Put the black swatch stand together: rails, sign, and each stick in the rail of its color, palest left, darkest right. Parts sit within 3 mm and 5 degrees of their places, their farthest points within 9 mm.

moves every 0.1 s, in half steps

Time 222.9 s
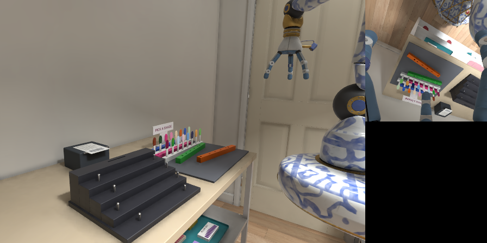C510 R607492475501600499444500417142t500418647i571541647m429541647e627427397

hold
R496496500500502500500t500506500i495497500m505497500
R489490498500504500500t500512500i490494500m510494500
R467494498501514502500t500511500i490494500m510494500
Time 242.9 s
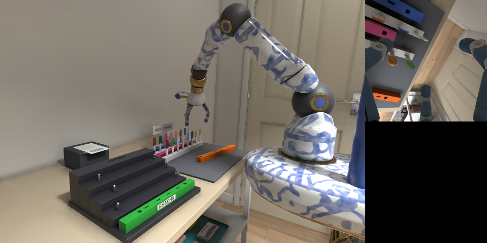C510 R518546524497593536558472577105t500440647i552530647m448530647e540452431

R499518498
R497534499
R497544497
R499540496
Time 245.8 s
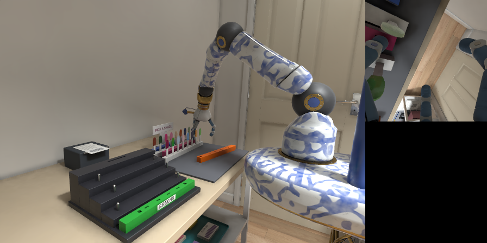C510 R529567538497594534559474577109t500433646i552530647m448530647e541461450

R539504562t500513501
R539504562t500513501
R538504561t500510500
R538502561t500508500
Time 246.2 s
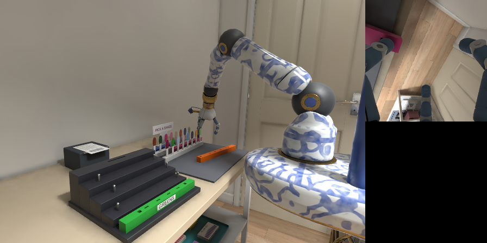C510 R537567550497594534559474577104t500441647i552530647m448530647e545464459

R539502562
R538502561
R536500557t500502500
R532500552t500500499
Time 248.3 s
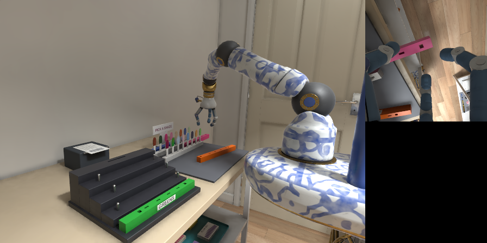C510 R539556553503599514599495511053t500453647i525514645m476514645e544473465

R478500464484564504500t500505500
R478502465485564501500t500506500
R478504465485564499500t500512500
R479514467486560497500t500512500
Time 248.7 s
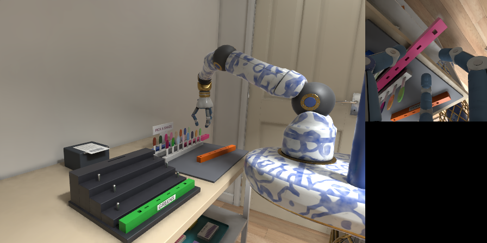C510 R534557545506600502594495466050t500461647i526515647m474515647e541477465

R480526471488554496500t500509500i499500500m501499500
R486534480492538497500t500510497i486492495m514492495
R496536489496518500500t500502500i500501500m500499500
R499526496498506501500t500503499i498499499m502499499
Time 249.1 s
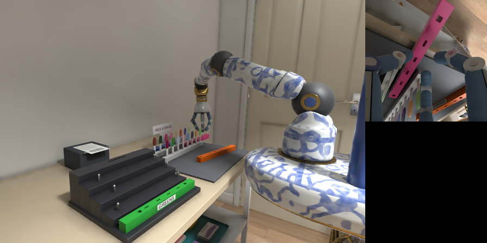C510 R532564541507600495583491446036t500469646i520512645m480512645e539482466

Rt500500501i507504502m493504502
hold
Rt500500501
hold
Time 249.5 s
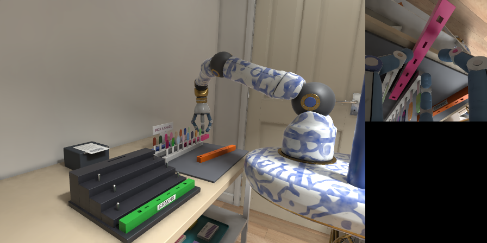C510 R532564541507600495583491445043t500470646i525515646m475515646e539483466

R500494500e497502497
R500482500e497500497
R499472498499500496500
R495466493495498491500
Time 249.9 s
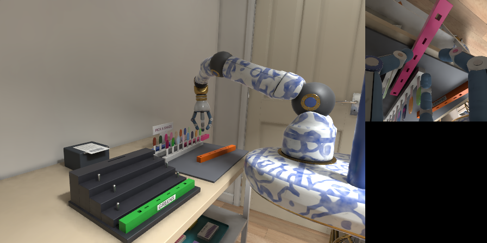C510 R531560541509599494583489445044t500470647i525515646m474515646e538483466

R492476490493498488500
R491502488492500486500
R494522489493500488500
R498530494
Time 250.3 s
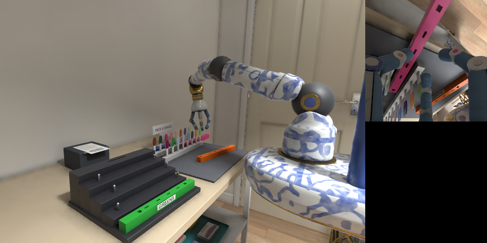C510 R530561539518598489582479447044t500470647i526515646m474515646e538487467

R499522498
R500510500
hold
hold
R500510500
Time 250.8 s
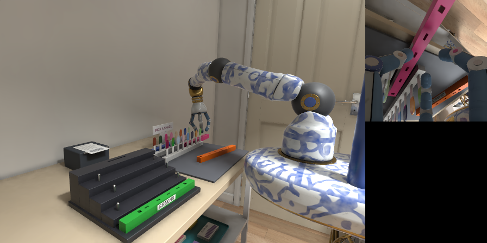C510 R530563539518598489582479447044t500470647i526515646m474515646e538488468

R500522500
R500534500498500501500
R500540500
R500536500
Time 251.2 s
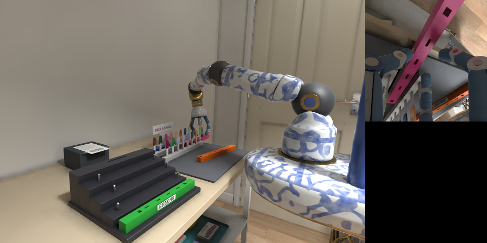C510 R530570539518598488582479447044t500470647i526515646m474515646e538492469

R500528500
R502514499
hold
R500498500
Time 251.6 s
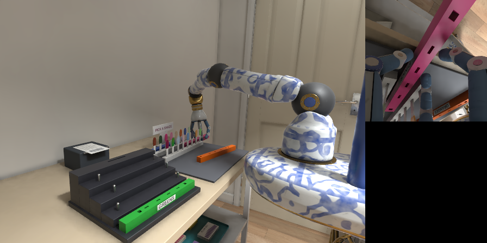C510 R530573539517598488582479447044t500470647i526515646m474515646e537493469

hold
Rt500510500i492495500m508495500
Rt500509502i493496501m507496501
Rt500510502i493496501m507496501
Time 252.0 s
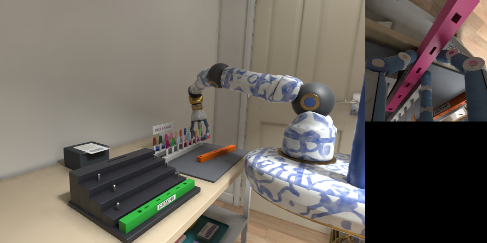C510 R530573539517598488582479447032t500476648i521513647m479512647e537493469

Rt500510501i492495500m508495500
Rt500511500i493494500m508495500
Rt500513499i493492499m508494499
Rt500515497i493490498m508492498
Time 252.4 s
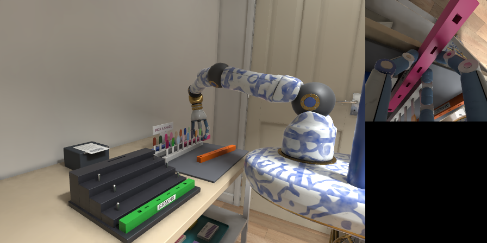C510 R530573539517598489582479447027t500478652i518513650m483512649e537493469

R502504499
Rm505492498
hold
hold
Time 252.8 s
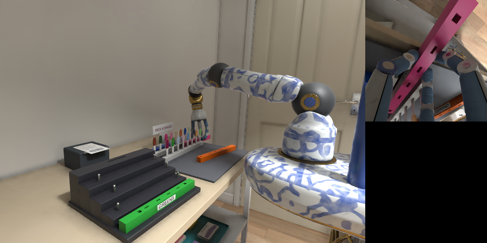C510 R530573539517598489582480447026t500479652i518513650m484512650e537493469

R502492499
R502474499
R502444499
R502422499
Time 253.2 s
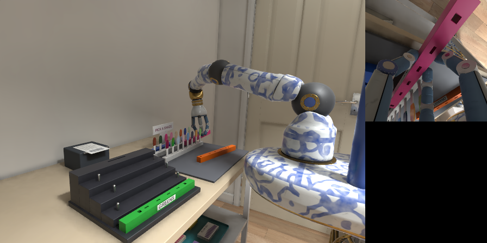C510 R530565539517598489582479447025t500479652i516512650m484512650e538490468

R500412500
R499418498
R498436488498494501500
R495458474499486503500
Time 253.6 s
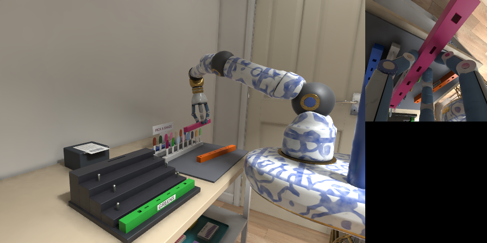C510 R530550537517598489584480449025t500479652i516512650m484512650e540482467

R484472446498470505500e477454440
R474478420495458510500e473442416
R469484402495448510500e479432405
R470490398495444510500e494430404
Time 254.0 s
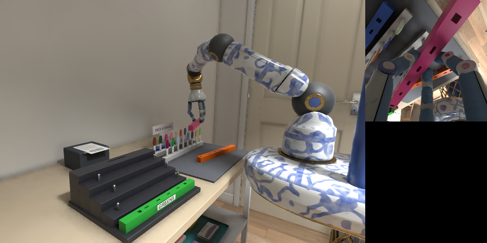C510 R524546521513599492597485479025t500479652i516512650m484512650e535470451

R469494396495444510500e502436409
R469494396497444510500
R469496396497444510500
R469498396497444510500
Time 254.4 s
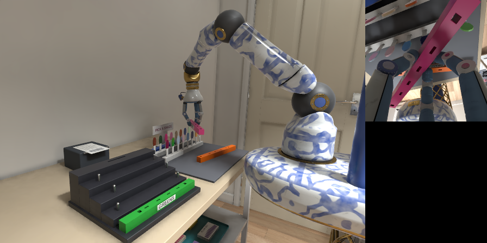C510 R516546499508600495598493520025t500479652i516512650m484512650e536457432

R470498398499444509500
R470498398499444509500
R469498396501444508500
R469498396501444508500
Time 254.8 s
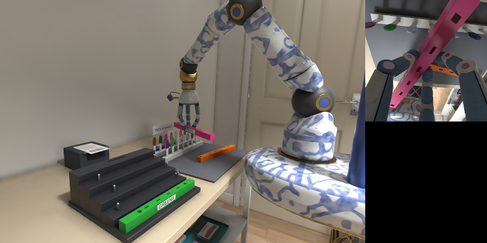C510 R509546478503600499581498558025t500479652i516512650m484512650e544446418

R469498396501444508500
R470500398503444507500
R470502398502444506500
R470502398504444505500
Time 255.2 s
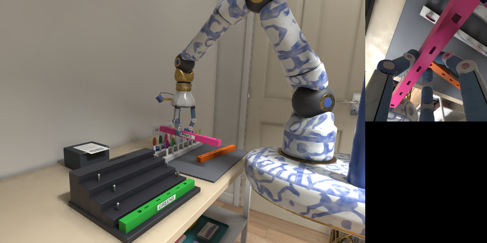C510 R501546456498600501551500586025t500479652i516512650m484512650e552440409

R470502398505444507500
R471502395505444507500e526490467
R471502395506444504500
R469502396506444504500
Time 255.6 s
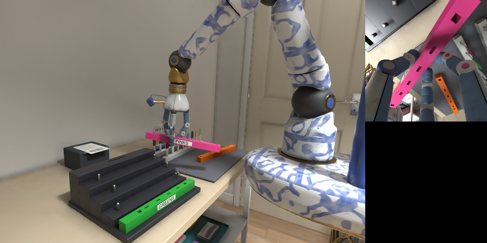C510 R494547435493600505512496599025t500479652i516512650m484512650e557438402

R470504398507444506500
R471506400508446505500
R472506397510446503500
R469506396510444503500
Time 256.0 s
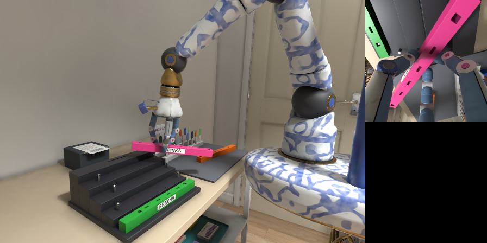C510 R486548414489599508471489595025t500479652i516512650m484512650e559438396

R470508398510444503500
R472510397511444502500
R472516397511444502500
R470520398512446504500
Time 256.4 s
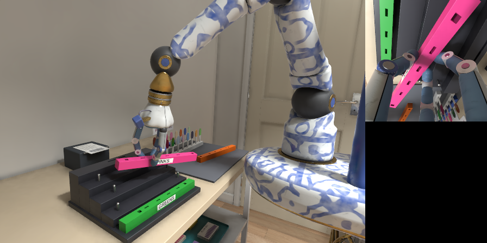C510 R479551392484598511436481574025t500479652i516512650m484512650e556442388

R473528412510452503500
R479534429509462501500
R488534457504476500500
R495528481503490501500
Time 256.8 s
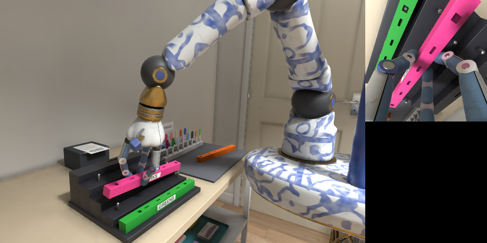C510 R474558380481597512420477556025t500479652i516512650m484512650e552448380

R499516498
hold
hold
hold
hold
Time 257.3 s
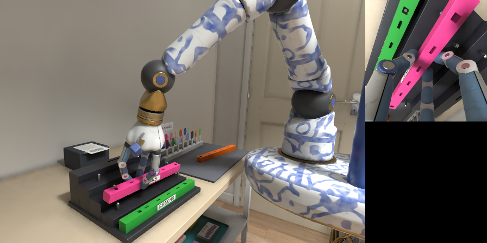C510 R474559380480597512420477556025t500479652i516512650m484512650e551449380

R500500500499500498500
R503500503496504489500
R506502504494506479500
R504504505495504481500
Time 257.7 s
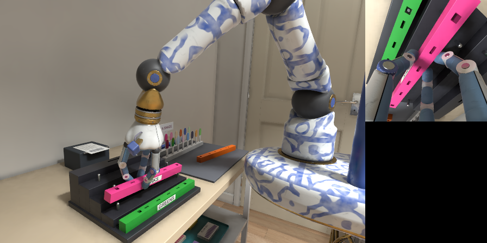C510 R475560380488599510420484558025t500479652i516512650m484512650e548450381

R503508501e489512498
R500508500
R500510500
R500510500
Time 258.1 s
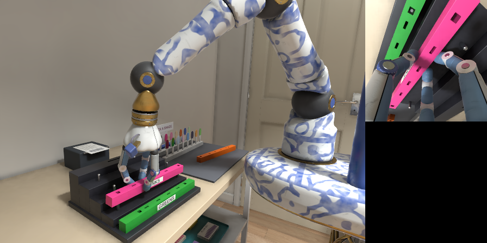C510 R476562380492599509420488559025t500479652i516512650m484512650e547452381

R500510500
R500508500
R500508500
R500506500
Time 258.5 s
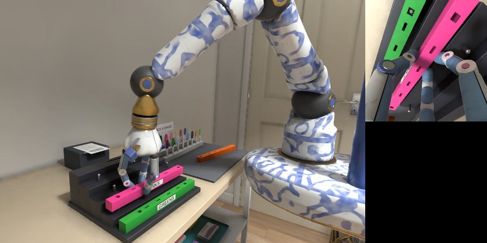C510 R476564380492599509420488558025t500479652i516512650m485512650e546453381

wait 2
Rt500512496i496493498m504494498
Rt500505498i498497499m501497499
Rt500499500i501500500m499500500
R501498502t500499500i501501500m499500500
R501490502t500499500i502501500m498501500
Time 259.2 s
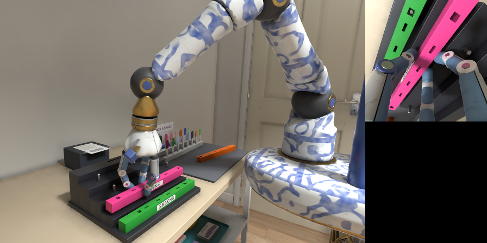C510 R476564380492599509420488558027t500476653i517512650m484512650e546453381

R503482501t500498500i503501500m497501500
R507478502t500497498i504502499m496502499
R512480504t500496496i505502498m494502498
R524488506t500495496i508503498m492503498
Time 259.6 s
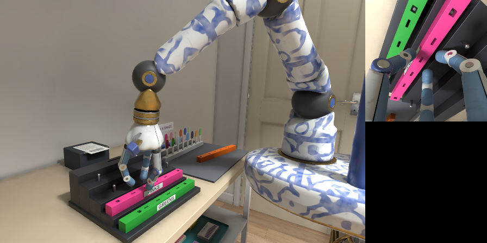C510 R477560380492599509420488559034t500474651i520514649m481514649e548450382

R531498509t500494496i509503498m491503498
R526510507t500497498i505502499m495501499
R512518504i501500499m498500499
R504522500t500501499
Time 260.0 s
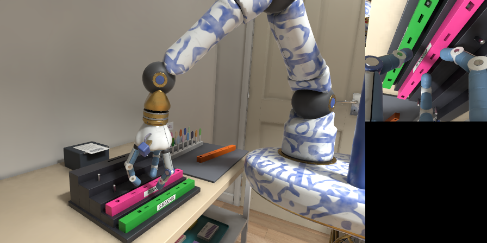C510 R482562382492599509420488559046t500469647i527516647m474516647e550448382

R503522501
R500512500
Ri500499500
hold
R501504502
R501502502
R503492501
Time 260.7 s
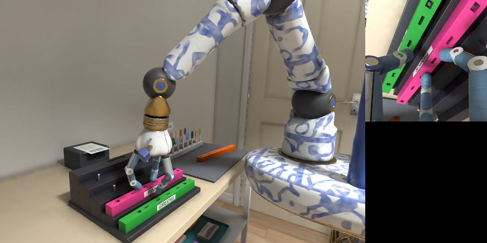C510 R482564382491599509420488559044t500470646i526515646m474515646e549449382

R504482505
R513472523499502498500
R524468547
R539472575499504498500
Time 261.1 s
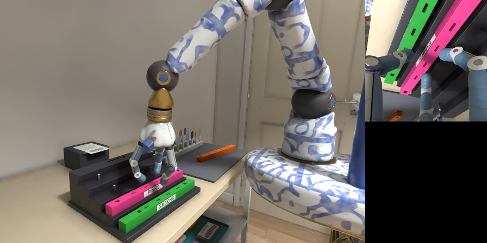C510 R485559386492599508420489559044t500470646i526515646m474515646e553445385

R549478597499504498500
R556484609497504497500
R560488612497506497500
R560492612499506496500
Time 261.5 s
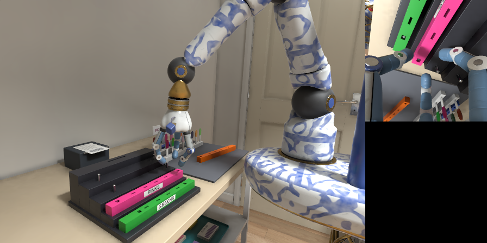C510 R497556407494600506422491562044t500470646i526515646m474515646e560437398

R560494612499506496500
R560496612499504496500
R560496612499504496500
R560496612499506496500
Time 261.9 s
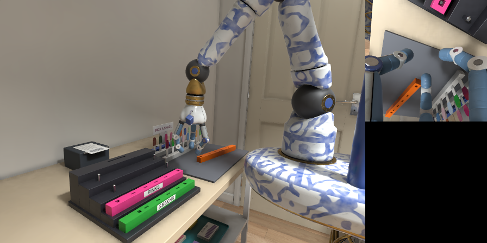C510 R511555430495600504424494565044t500470646i526515646m474515646e567433409

R560498612499506496500
R560500614499506496500
R558500613499506496500e499500532
R560502612e491504533
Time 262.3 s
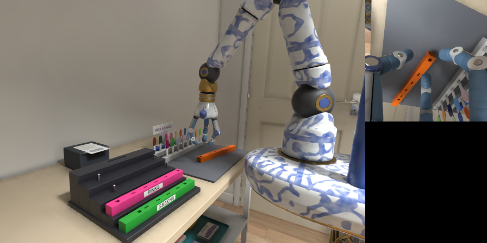C510 R525554453497600502427497568044t500470646i526515646m474515646e569432417

R560506612499504496500
R559510610499506496500
R554514604
R541520581501504497500
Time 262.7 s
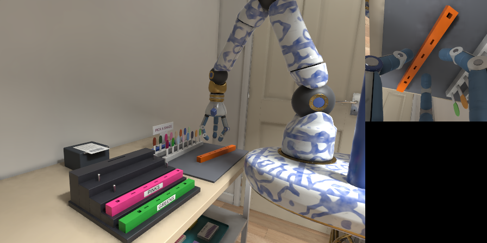C510 R538556475499600500429500570044t500470646i526515646m474515646e566434427

R528528556
R515530529
R506526511
R502516499
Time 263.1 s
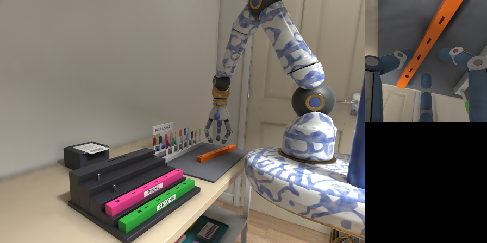C510 R542562483500600500430500571044t500470646i526515646m474515646e562438433

hold
hold
hold
R498510501
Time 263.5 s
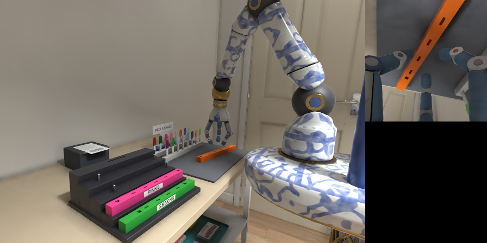C510 R542563482500600500430500571044t500470646i526515646m474515646e562438433

R499522503
R500534504
R499540503
R499538503
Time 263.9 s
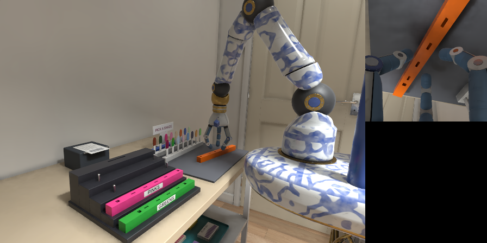C510 R542569483500600500430500571044t500470646i526515646m474515646e558441437

R500528500
R500514500500500500500
hold
hold
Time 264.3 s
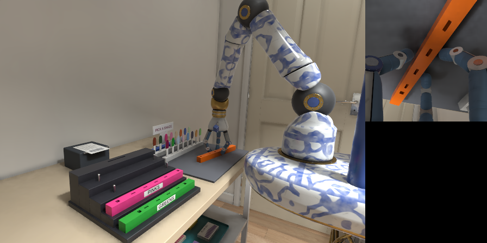C510 R542573483500600500430500571044t500470646i526515646m474515646e556443440

hold
Rt500508503i493496502m507496502
Rt500509503
Rt500511502i492496501m508495501
Rt500515498i491495499m509495499
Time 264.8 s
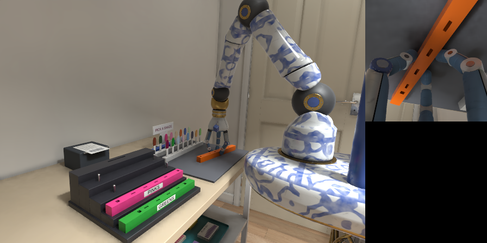C510 R542573483500600500430500571030t500477650i520512649m480512649e556443440

Rt500518496i488493497m510494497
Rt500519494i489492496m511492496
Rt500517494i492491496m508490496
Rt500515494i496490497m505489497
Ri497490497m504489497
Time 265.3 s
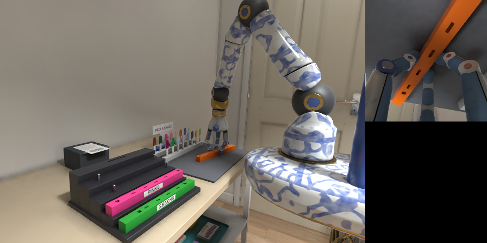C510 R542573483500600500430500571025t500481650i516514649m483514649e556443440

Ri498490498m503490498
hold
hold
R500486500
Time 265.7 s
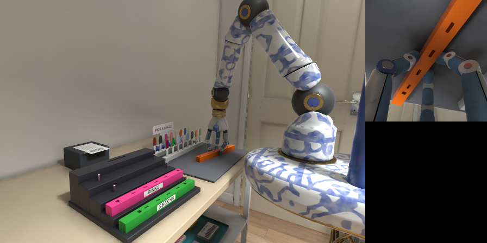C510 R542573483500600500430500571026t500481650i517514649m483514649e556443440

R500468500
R499446496500496500500
R494430489500490500500
R480430471500472500500
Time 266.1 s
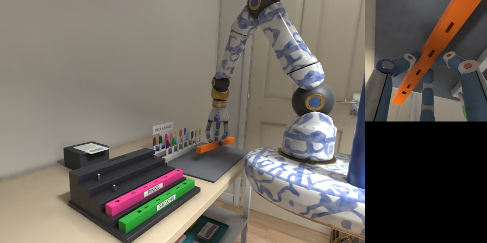C510 R541561482500600500426500567026t500481650i517514649m483514649e562438434

R468440454501454502500
R460456445501444502500
R459468443503442501500
R458476441502442499500
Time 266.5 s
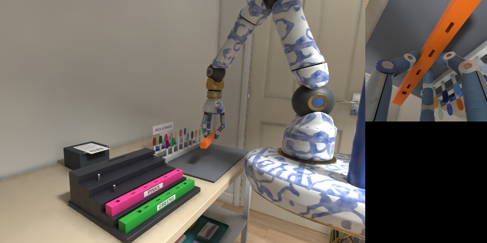C510 R532552470499600502405498533026t500481650i517514649m483514649e570433426

R460480440500440500500
R460484440501440502500
R458486441503440501500
R458488441503440501500
